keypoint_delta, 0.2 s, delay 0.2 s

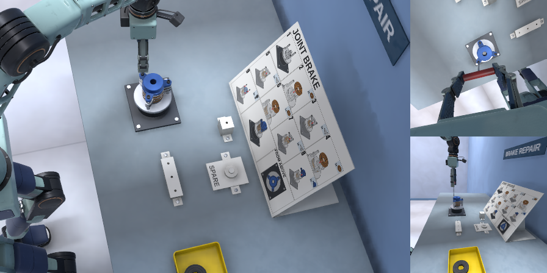R -34 1337 869, 0 100 1, 8 1 -100, 78. Base. Camera 2384, 8 90 43, 100 -9 0

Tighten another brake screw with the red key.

R501503500501500491499500511
